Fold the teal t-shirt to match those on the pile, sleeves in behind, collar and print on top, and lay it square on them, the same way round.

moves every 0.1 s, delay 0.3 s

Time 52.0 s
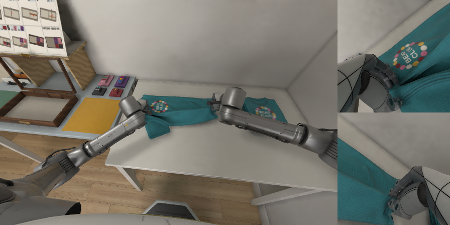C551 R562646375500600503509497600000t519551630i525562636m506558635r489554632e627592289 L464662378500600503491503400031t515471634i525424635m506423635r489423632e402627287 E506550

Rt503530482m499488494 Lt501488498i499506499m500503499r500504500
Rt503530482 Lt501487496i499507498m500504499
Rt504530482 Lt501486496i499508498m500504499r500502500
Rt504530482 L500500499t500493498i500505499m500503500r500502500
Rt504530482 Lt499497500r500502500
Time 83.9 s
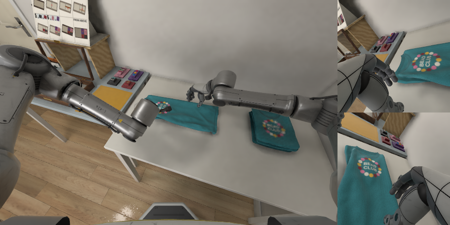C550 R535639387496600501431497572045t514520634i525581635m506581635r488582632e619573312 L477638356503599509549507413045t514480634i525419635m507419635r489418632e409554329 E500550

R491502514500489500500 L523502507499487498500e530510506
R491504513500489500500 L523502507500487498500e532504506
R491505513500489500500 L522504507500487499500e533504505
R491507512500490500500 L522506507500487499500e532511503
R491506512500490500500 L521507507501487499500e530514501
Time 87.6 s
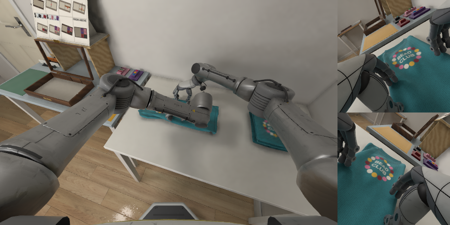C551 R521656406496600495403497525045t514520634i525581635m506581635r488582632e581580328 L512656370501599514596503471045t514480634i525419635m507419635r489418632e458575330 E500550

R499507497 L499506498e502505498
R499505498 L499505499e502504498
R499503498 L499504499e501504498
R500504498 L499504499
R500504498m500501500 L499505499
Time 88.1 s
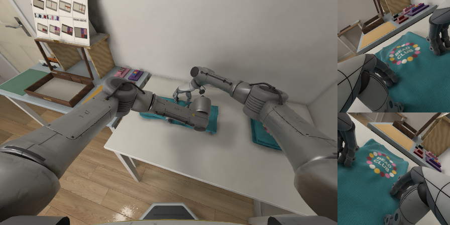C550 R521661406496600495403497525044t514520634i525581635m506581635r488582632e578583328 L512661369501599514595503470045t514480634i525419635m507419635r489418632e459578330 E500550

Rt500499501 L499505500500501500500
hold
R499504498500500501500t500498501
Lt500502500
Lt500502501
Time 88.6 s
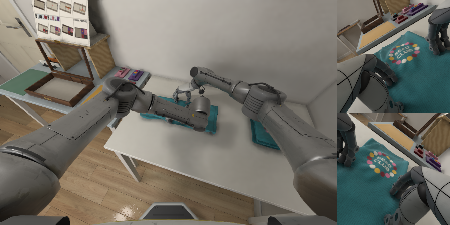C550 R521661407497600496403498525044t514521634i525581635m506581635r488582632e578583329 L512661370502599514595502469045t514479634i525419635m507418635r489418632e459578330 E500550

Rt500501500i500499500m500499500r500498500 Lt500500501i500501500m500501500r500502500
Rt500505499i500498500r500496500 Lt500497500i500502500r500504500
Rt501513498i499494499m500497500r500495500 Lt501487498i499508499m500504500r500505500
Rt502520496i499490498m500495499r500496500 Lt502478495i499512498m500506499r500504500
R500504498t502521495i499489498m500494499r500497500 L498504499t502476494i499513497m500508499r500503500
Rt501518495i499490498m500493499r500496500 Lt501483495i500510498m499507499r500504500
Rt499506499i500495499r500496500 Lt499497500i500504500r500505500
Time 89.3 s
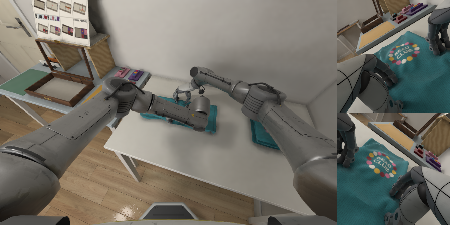C550 R521661406496600496403498525029t515531632i524575634m506578635r488577632e577583329 L512661370502599514595503469028t516468632i524426634m507422634r489423632e459578330 E500550

Rt498498502i500498501m500498501r500496500 Lt498504502i500501501m500502501r500506500
Rt498495502i501500501r500496500 Lt498507503i500499501m500501502
Rt498494502 Lt498506503r500503500
Rt498493502i500502500m500500501r500499500 Lt498507502i500498500m500500501r500500499
Rt498490503i500504501m500502501r500504500 Lt498509502i501495501m500498501r500496500
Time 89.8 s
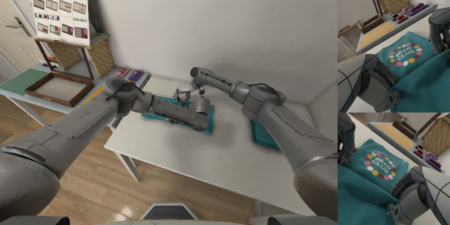C550 R520661406495600496403496525013t517541631i524569634m506572634r489571632e578583328 L512661370501599514595503469011t517458630i524433634m506429633r489430632e459578330 E500550

Rt498488503i500505501m500503501r500506500 Lt498511502i501493501m500496501r500493500
Rt498488502i501505501 Lt498511502
Rt498488502 Lt498511502i500496501m500496502
Rt499493502i500500501m500500501r500498500 Lt499506502i500500501m500499502r500501500
Rt499500501i500499500r500495500 Lt500500501m500499501r500504500
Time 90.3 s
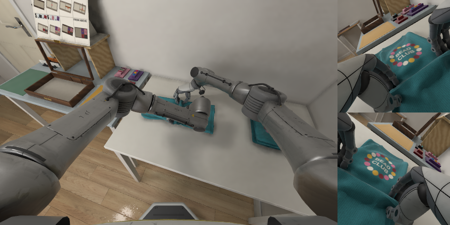C550 R520661406495600496403496525022t516535633i524573635m506573635r489574632e578583328 L512661370501599514595503469023t516466633i525427635m506427634r489426632e459578330 E500550

Rt500507499i499495499m500498500r500495500 Lt500494499i500504499m500501500r500505500
Rt501512497i499492498m500496499r500496500 Lt501491498i499505498m500502499r500505500
Rt501512497i499493498 Lt501491498i499505499
Rt501514496i499492498m500495499r500498500 Lt501488497i499506499m500503500
Rt501514495i499491498m500495499 Lt501483494i499510497m500505499
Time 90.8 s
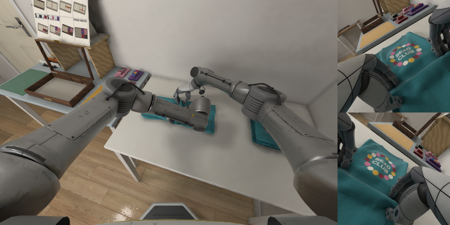C550 R521661406496600496403497525020t516535633i524571635m506573635r489570632e578583329 L512661370502599514595503469023t516466633i525428635m506427635r489429632e459578330 E500550

Rt501519492i499488496m500493498r500498500 Lt502477490i499514495m500508498r500501500
Rt501521490i499486495m500492498r500497500 Lt502477489i499515495m500509498r500502500
Rt502521490i499485495m500492498 Lt502478488i498516494r500502500
Rt502524488i498483494m499490497r500498500 Lt502475487i498518494m499508498r500502500
Rt503527485i498481492m499489496r500498500 Lt503473485i498519492m499509497r500502500
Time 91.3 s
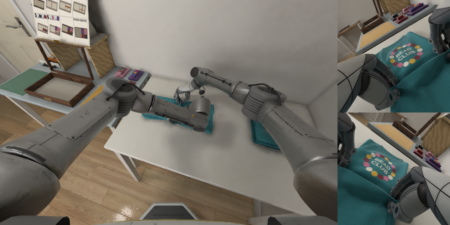C550 R520661406495600496403496525004t518547630i524565634m507568634r489567632e578583328 L512662370501599514595503469003t518453630i524434634m507433633r489433631e459578329 E500550

Rt503528485i498480492m499488496r500498500 Lt503473485i498520492m500510497r500502500
Rt503529484r500498500 Lt503472484i498521492m500510497r500502500
Rt503529484i497479492m500488496 Lt503471484r500502500
Rt503530483i497478491m500487495r500498500 Lt503471484m499511497
Rt503530483 Lt503470483i496521491r500502500
Rt503530483 Lt503470483i496522491
Rt503530483i498477490r500499500 Lt503470483i496522491m500511496
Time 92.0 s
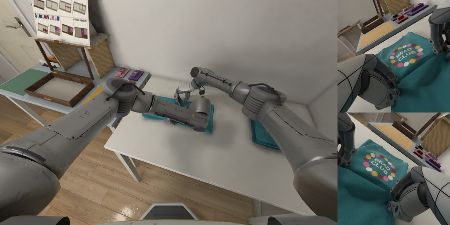C550 R520661406495600496403496525002t518547631i524565635m506567634r489563632e578583328 L512661370501599514595504469002t518452631i526435635m506434633r489437631e459578330 E500550

Rt503530483 Lt503470483m500512496
Rt503531483 Lt504469483r500501500
R500502498t504531482i492480491m499486495r500499500 Lt504469483
Rt504532482i492482492 Lt504469482i495523490
Rt504532482i494480491r500499500 Lt504469482m500513495r500501500
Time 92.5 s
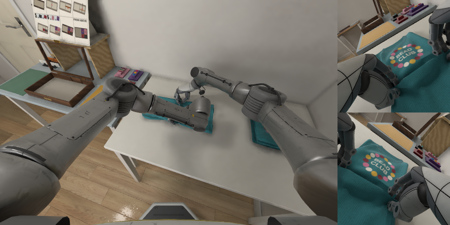C550 R520661406495600496403496525001t518547631i530562634m507567635r489561632e578583328 L512661370501599514595504469002t518452631i526435635m506435634r489438631e459578330 E500550

Rt503530483i497478490 Lt504469482
Rt503530483i496477490r500499500 Lt504469482
Rt503530483 Lt504468482i502524490
Rt504531482m500486494 Lt504468482
Rt504531482 Lt504468482
Rt504531482r500499500 Lt504468482
Rt504531482 Lt504468482
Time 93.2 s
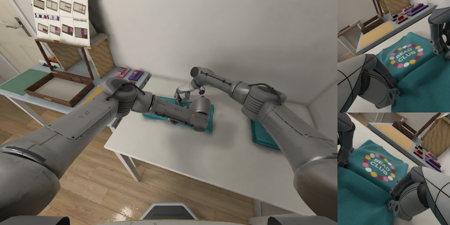C550 R520661406495600496403496525000t518549631i525563635m506565635r489559632e578583328 L512661370501599514595504469001t518452631i520435635m507436634r489440631e459578330 E500550

Rt504531482 Lt504468482
Rt504531482 Lt504468481
R501502498t504531482 L499502499t504468481
R501501498t504531482 L499501499t504468481
R501499498t504531482 L499499499t504468481
R500496498t504531482 L499496499t504468481
R500493498t504531482 L499493499t504468481
R500489498t504531482i497476489 L499490499t504468481
R500486498t504531482m499486494e501491502 L499487498t504468481
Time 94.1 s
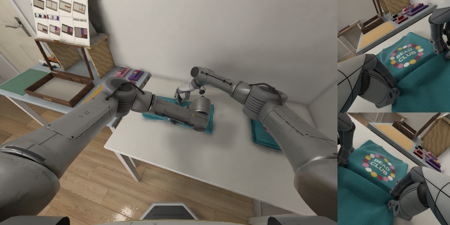C550 R521660406495600495403497525000t519549631i525564635m507565635r489558632e578583328 L512661369501599514595503469001t518452632i520434635m507436634r489440631e459578329 E500550

R500485498t504531482 L499485498t504468481
R499483498t504531482 L499484499t504468481
R499482499500501500500t504531482 L499483499t504468481
R500480499t504531482 L498481499500501500500t504468481
R500479498t504531482 L498480499t504468481e497486504
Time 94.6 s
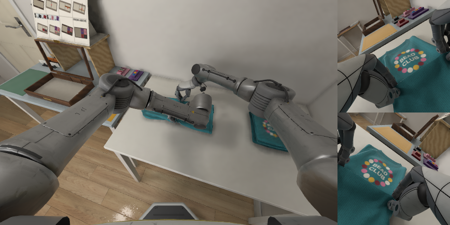C550 R521654405496600495403497525000t519549631i518564635m506562635r489558632e583579328 L512654369502599514595503469001t518452632i520434635m507436634r489440631e457574331 E500550

R500478498500501500500t504531482 L498479499t504468481
R500478499t504531482 L499478499t504468481
R500478499500501500500t504531482 L499478499500501500500t504468481
R499478498t504531482e503488501 L499479499t504468481
R500478498500501500500t504531482e503487502 L498479499499501501500t504468481
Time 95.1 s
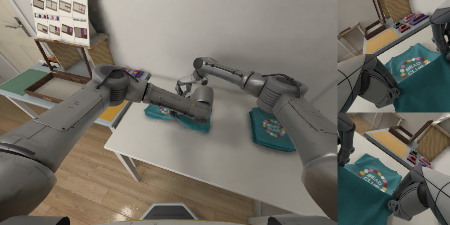C551 R521644405496600495404497527000t519549631i518564635m506562635r489558632e587574328 L511645369502599514595503468001t518452632i520434635m507436634r489440631e454568332 E500550

R500478499t504531482 L498478499t504468481
R500478499500501500500t504531482 L498478498500501500500t504468481e499479503
R501478499500502500500t504531482 L498479498500502500500t504468481e500472503
R500478498500502500500t504531482 L498479499500502500500t504468481e499475502
R500479498500502500500t504531482 L498479499500502500500t504468481e498476501
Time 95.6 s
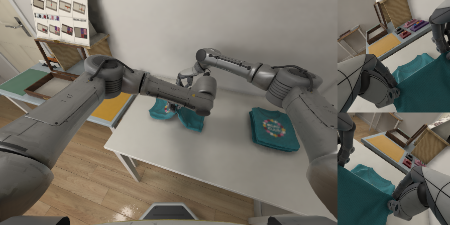C551 R521633405495600496404497528000t519549631i518564635m506562635r489558632e591567328 L511633369501599514594503466001t518452632i520434635m507436634r489440631e452562334 E500550

R501480498500503500500t504531482 L497480500500502500500t504468481e500473501
R501480498500503500500t504531482e501496501 L497480500500503500500t504468481e498477500
R502480498500504500500t504531482e504490500 L497480499500504500500t504468481
R502481497500504500500t504531482 L497480499499504500500t504468481
R502481497500504500500t504531482 L496481500499504500500t504468481
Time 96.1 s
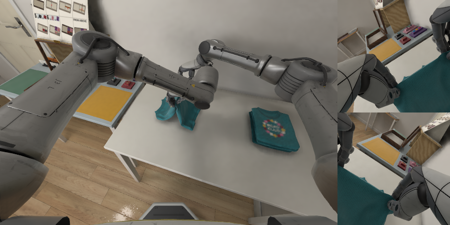C551 R522621405495600496406497533000t519549631i518564635m506562635r489558632e596561328 L510622369502599514592503461001t518452632i520434635m507436634r489440631e451545335 E500550

R503480498500505500500t504531482 L497481500500505500500t504468481
R503482497500505500500t504531482 L497482500501505500500t504468481
R504483497501505500500t504531482 L497482500500505501500t504468481
R504482497501506501500t504531482 L497483500500506501500t504468481
R505482496501507501500t504531482 L497483500501507501500t504468481e495488499
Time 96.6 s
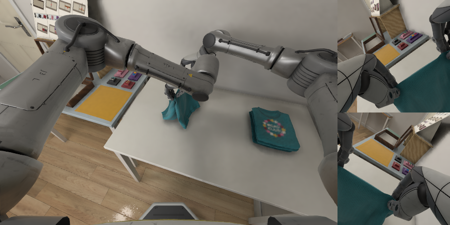C551 R524611404495600496409497541000t519549631i518564635m506562635r489558632e601554326 L509611370504599514588503453000t518452632i520434635m507436634r489440631e447538335 E500550

R506483495501507501500t504531482 L497484501501507501500t504468481e495485498
R507484496501508502500t504531482 L497484501501507502500t504468481e495487498
R507485496501508502500t504531482 L497484501501508502500t504468481
R507485496501508502500t504531482 L497485501502509502500t504468481
R507487495501509502500t504531482 L497486502502509502500t504468481
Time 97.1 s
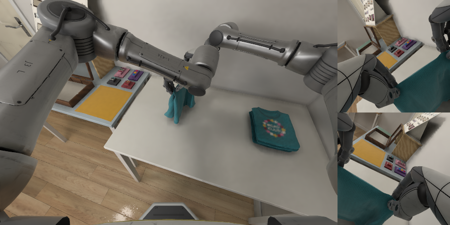C550 R527603403493600499414494551000t519549631i518564635m506562635r489558632e606549324 L508603371503599514583505444000t518452632i520434635m507436634r489440631e444532334 E500550

R508487494501510502500t504531482 L498487503501509501500t504468481
R509487494502510502500t504531482e513491490 L499488503501510501500t504468481
R510487494502510502500t504531482 L499487504502510502500t504468481
R511488493502511501500t504531482 L499488504502511502500t504468481
R511489493502512502500t504531482 L500488504503512502500t504468481
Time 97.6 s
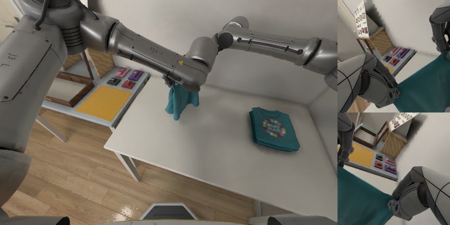C550 R532596402489599502424490565000t519549631i518564635m506562635r489558632e614545319 L507596373502599516572510431000t518452632i520434635m507436634r489440631e440526333 E500550

R510490493502512502500t504531482 L500490505503512502500t504468481
R510491493502512502500t504531482 L500491506503512501500t504468481r500501500
R510492493503512502500t504531482 L500492506503513501500t504468481e489493498
R509493492503513502500t504531482 L500492507503513502500t504468481e489496499
R509494492503512502500t504531482 L500493507503512501500t504469481e488507501
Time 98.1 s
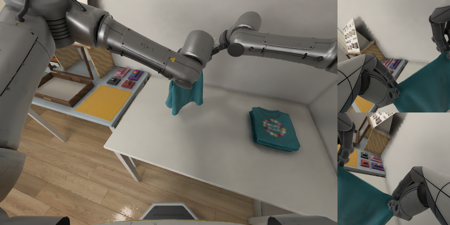C550 R538589399486599509440485579000t519549631i518564635m506562635r489558632e622541312 L508590376502598520555516418000t518452631i520434635m507436634r489440631e436522332 E500550

R508495493503511501500t504531482 L500495507503512501500t504469481i502525489
R507496494503511501500t504531482 L500497507503511501500t504469481
R505496494503510501500t504531482 L500497506503510500500t504469481
R504497495503508501500t504531482 L500497505503508500500t504469481
R504498495502507500500t504531482 L500497504503507500500t504469481
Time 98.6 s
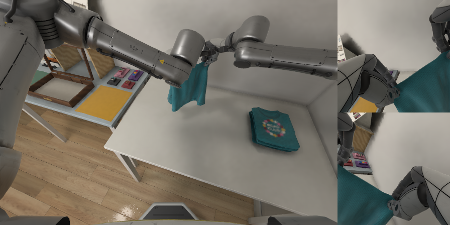C550 R544587396486597518462478590000t519549631i518564635m506562635r489558632e629545306 L509587381504597525532522408000t518451631i518434635m506437634r489441631e429522332 E500550

R503498496502506500500t504531482 L500498503503506500500t504469481
R502498497502505500500t504531482 L500498503502504500500t504469481
R501499497501503500500t504531481 L499499502501503500500t504469481
Rt504531482 Lt504469481
Rt504531482 L498499499t504469481
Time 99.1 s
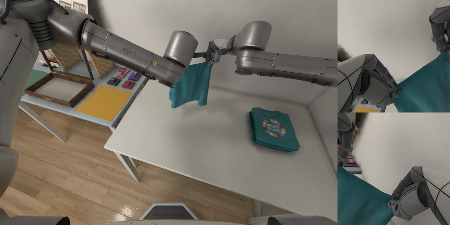C550 R546586395487596524474473593000t519549631i518564635m506562635r489558632e630547304 L510587384506596528520527406000t518451631i518434635m506437634r489441631e426523331 E500550

Rt504531482 Lt504469481
Rt504531481 Lt504469481
Rt504531481 Lt504469481
Rt504531482 Lt504469481
Rt504531482 Lt504469481
Rt504531482 Lt504469481
Rt504531481 L498499498t504469481
Rt504531481 Lt504469481
Rt504531482 Lt504469481
Rt504531482 Lt504469481
Rt504531482 Lt504469481
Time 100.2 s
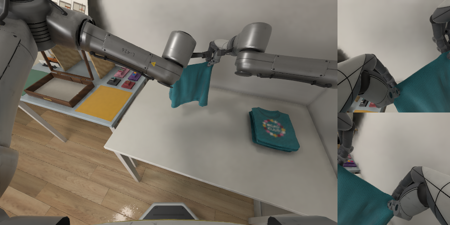C550 R546586394488596525475473593000t519549631i518564635m506562635r489558632e631548304 L510586385507596529519527406000t518451631i518434635m506437634r489441631e425523331 E500550

Rt504531481 Lt504469481
Rt504531481 Lt504469481
Rt504531482e498509503 Lt504469481
Rt504531482e496525504 Lt504469481
Rt504531482e494539504 Lt504469481e500499500
Rt504531481e490546504 Lt504469481
R499499499t504531481e487546504 Lt504469481
Rt504531482e483547505 Lt504469481
Rt504531482e479547505 Lt504469481
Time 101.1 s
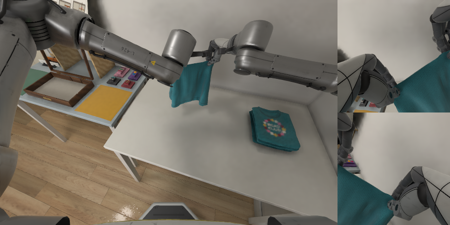C550 R546586394488596524475473593000t519549631i518564635m506562635r489558632e629562305 L509586385507596529519527406000t518451631i518434635m506437634r489441631e425522331 E500550

Rt504531482e474547505 Lt504469481
Rt504531482e469546505 Lt504469481
R499499499t504531482e466544505 Lt504469481
R499499499500501499500t504531482e470532505 Lt504469481
Rt504531482e484515503 Lt504469481
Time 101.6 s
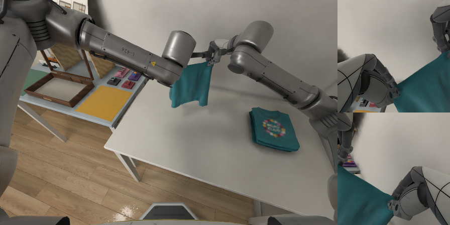C550 R546586394487596524475473593000t519549631i518564635m506562635r489558632e617587306 L510586385507596529519527406000t518451631i518434635m506437634r489441631e425522331 E500550

Rt504531482 Lt504469481
Rt504531482 Lt504469481
Rt504531482 Lt504469481
Rt504531482 Lt504469481
Rt504531482 Lt504469481
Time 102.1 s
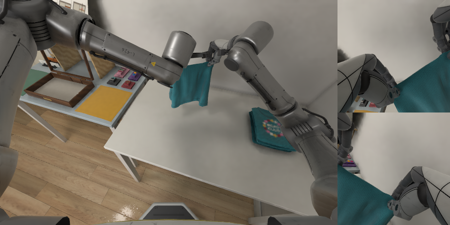C550 R547586394488596524475473593000t519549631i518564635m506562635r489558632e610596307 L510587385507596529519527406000t518451631i518434635m506437634r489441631e425522331 E500550

Rt504531482 Lt504469481
Rt504531482 Lt504469481
Rt504531482 Lt504469481
R499499500t504531482 L498498500t504469481
R499498502501500500500t504531482 L498498502t504469481
R499498506t504531482 L499498505501500500500t504469481
R499498509502500500500t504531482 L499498508502500500500t504469481
R499498514502499500500t504531482 L498498513502500501500t504469481
R499497518503499501500t504531482 L498498517503499501500t504469481
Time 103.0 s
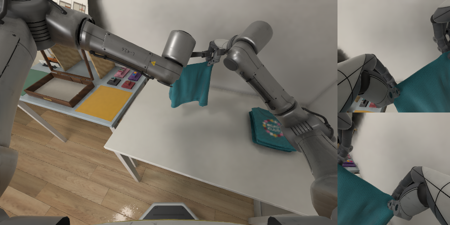C550 R546586395488596525475473593000t519549631i518564635m506562635r489558632e610595307 L509586386507596529519527406000t518451631i518434635m506437634r489441631e425522331 E500550

R498496523504499501500t504531482 L499497522504499500500t504469481
R498496526504499501500t504531482 L499497525504499501500t504469481e508504502
R498497528504499501500t504531482 L498497526504499501500t504469481e510503502
R499496528505499501500t504531482 L498496526505499501500t504469481
R499496526505500501500t504531482 L498496524505499501500t504469481
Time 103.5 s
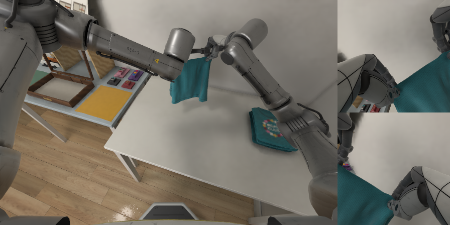C550 R546585406486595529474468591000t519549631i518564635m506562635r489558632e607594310 L509586396505594533519532407000t518451631i518434635m506437634r489441631e427524332 E500550

R498496522504500501500t504531482 L498496521504499500500t504469481
R499497518503499501500t504531482 L499497517503499500500t504469481
R499497514503499501500t504531482 L499497513503499500500t504469481
R499497509503500500500t504531482 L499497508t504469481
R499498505t504531482 L499497505t504469481e505501501
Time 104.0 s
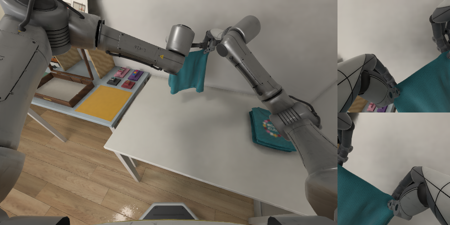C551 R545584421484592534473462589000t519549631i518565635m506562635r489558632e601590316 L509584410502592539521538410000t519451631i518434635m506436634r489441631e432527333 E500550

Rt504531482 L499498502501500500500t504469481
Rt504531482 Lt504469481
R499498499t504531482 Lt504469481
Rt504531482 Lt504469481
Rt504531482 Lt504469481
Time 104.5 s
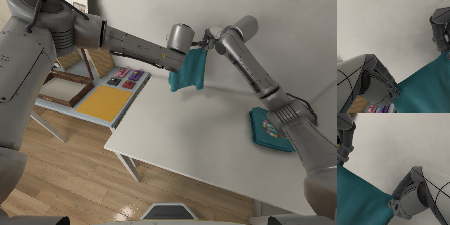C551 R545584424484592536473460588000t519549631i518565635m506562635r489558632e600590317 L509584413502591541521540411000t519451631i518434635m506436634r489441631e433527333 E500550

Rt504531482 Lt504469481
Rt504531482 Lt504469481
Rt504531482 Lt504469481
Rt504531482 Lt504469481
Rt504531482 Lt504469481
Rt504531482 Lt504469481
Rt504531482 Lt504469481
Rt504531482 Lt504469481
Rt504531482 Lt504469481
Rt504531482 Lt504469481
Rt504531482 Lt504469481
Rt504531482 Lt504469481
Rt504531482 Lt504469481
Rt504531482 Lt504469481 B500500498
Rt504531482 Lt504469481 B500500491
Rt504531482 Lt504469481 B500500478
Rt504531482 Lt504469481 B500500464
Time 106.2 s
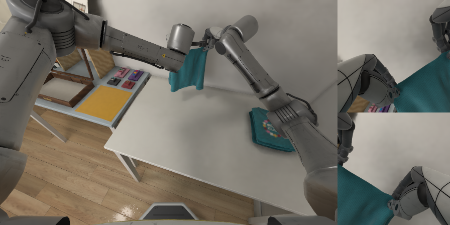C551 R545584425484592537473460588000t519549631i518565635m506562635r489558632e600590317 L509584413502591541521540411000t519451631i518434635m506436634r489441631e433527333 E500550

Rt504531482 Lt504469481 B500500452
Rt504531482 Lt504469481 B500500442
Rt504531481 Lt504469481 B500500433
Rt504531481r500499500 Lt504469481 B500500428
Rt504531481 Lt504469481 B500500426
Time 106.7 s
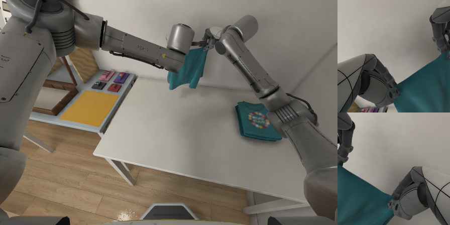C551 R545584424484592537473460588000t519549631i518565635m506562635r489558632e600590317 L509584413502591541521540411000t519451631i518434635m506437634r489441631e433527333 E500550

Rt504531482 Lt504469481 B500500427
Rt504531482 Lt504469481 B500500430
Rt504531482 Lt504469481 B500500437
Rt504531481 Lt504469481 B500500446
Rt504531481 Lt504469481 B500500456
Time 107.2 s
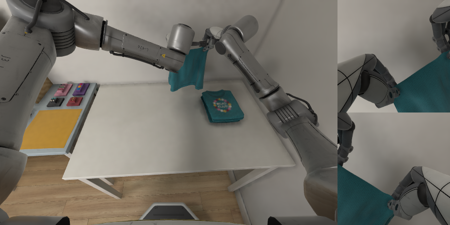C551 R545584424483592537473460588000t519549631i518565635m506562635r489557632e599590317 L509584413502591541521540411000t519451631i518434635m506437634r489441631e433527333 E500550

Rt504531482 Lt504469481 B500500469
Rt504531482 Lt504469481 B500500483
Rt504531482 Lt504469481
Rt504531482 Lt504469482
Rt504531482 Lt504469482
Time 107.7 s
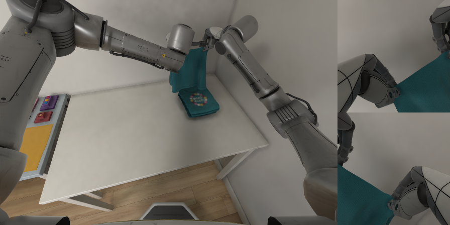C550 R545584425483592537473460588000t519549631i518565635m506562635r489557632e598590317 L509584413501591541521540411000t519451631i518434635m506437634r489441631e432527333 E500550

Rt504531481 Lt504469481
Rt504531481 Lt504469481
Rt504531482 Lt504469481
Rt504531482 Lt504469481
Rt504531481 Lt504469481
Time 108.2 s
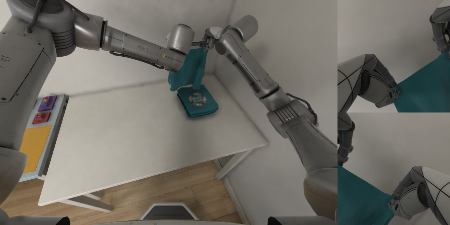C551 R545584425484592537473460588000t519549631i518565635m506562635r489557632e600590317 L509584413502591541521540411000t519451631i518434635m506437634r489441631e433527333 E500550

Rt504531481 Lt504469481
Rt504531482 Lt504469481
Rt504531482 Lt504469481
Rt504531481 Lt504469481
Rt504531481 Lt504469481
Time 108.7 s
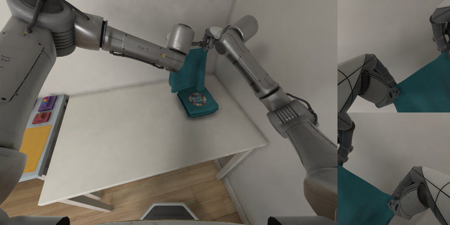C551 R545584425484592537473460588000t519549631i518565635m506562635r489557632e600590317 L509584413502591541521540411000t519451631i518434635m506437634r489441631e433527333 E500550

Rt504531482 Lt504469481
Rt504531482 Lt504469481
Rt504531481 Lt504469481
Rt504531481 Lt504469481
Rt504531482 Lt504469481
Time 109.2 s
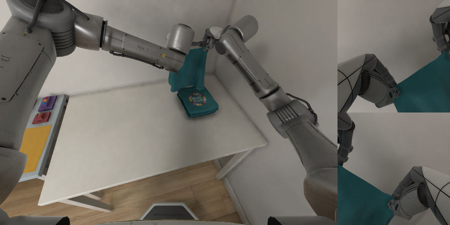C551 R545584425484592537473460588000t519550631i518565635m506562635r489557632e600590317 L509584413502591541521540411000t519451631i518434635m506437634r489441631e433527333 E500550

Rt504531482 Lt504469481
Rt504531481 Lt504469481
Rt504531481 Lt504469481
Rt504531482 Lt504469481
Rt504531482 Lt504469481
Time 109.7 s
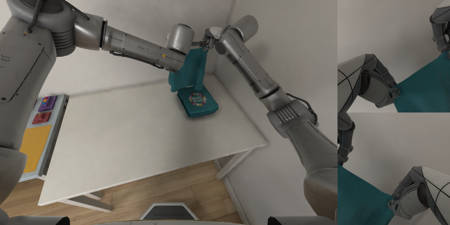C551 R545584425483592537473460588000t519550631i518565635m506562635r489557632e600590317 L509584413502591541521540411000t519451631i518434635m506437634r489441631e433527333 E500550

Rt504531481 Lt504469481
Rt504531481 Lt504469481
Rt504531482 Lt504469481
Rt504531482 Lt504469481
Rt504531481 Lt504469481
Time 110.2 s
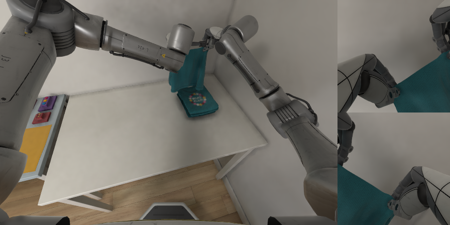C551 R545584425483592537473460588000t519550631i518565635m506562635r489557632e600590317 L509584413502591541521540411000t519451631i518434635m506437634r489441631e433527333 E500550

Rt504531481 Lt504469481
Rt504531482 Lt504469481
R499499499t504531482 L499499499t504469481
R500499501t504531481 L500498501t504469481
R501499504t504531481 L500498504t504469481
R502499507501500500500t504531482 L501499507501500500500t504469481
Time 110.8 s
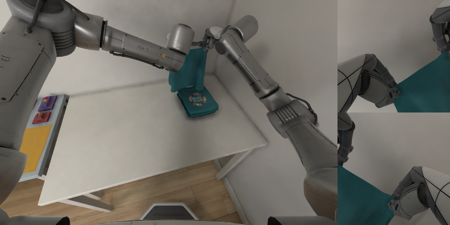C551 R545584425483592537473460588000t519550631i518565635m506562635r489557632e600590317 L509584413502591541521540411000t519451631i518434635m506437634r489441631e433527333 E500550

R502499511t504531482 L502499511t504469481
R503499514501501500500t504531482 L503499514501501500500t504469481
R504499517t504531482 L504500517t504469481
R505500519501501500500t504531482 L504500520501500500500t504469481
R505500520502500501500t504531482 L504501521502500500500t504469481e519509502
